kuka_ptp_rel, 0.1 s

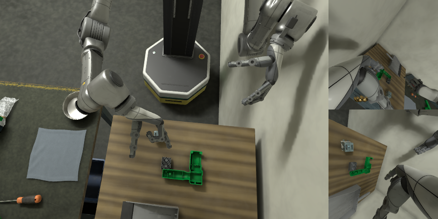R joints 55 22 -12 66 -115 67 58, 827 -58 245, 87 18 -46, -34 89 -30, 74, tips 9 -10 133, 17 112 134, 7 47 81, -11 44 71. L joints 32 13 9 135 36 -107 97, 612 194 318, 33 -87 -37, -79 -47 39, 104, tips 9 10 133, 25 -112 135, 6 -113 135, -11 -113 131. Torso joints 819. Camera 924 -3 936, -31 -4 -95, -10 100 -1

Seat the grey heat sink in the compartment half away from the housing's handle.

R: PTP_REL {A1 1.97, A2 -0.27, A3 -1.93, A4 -2.67, A5 0.66, A6 -0.23, A7 6.78}
R: GRIP(73.8)
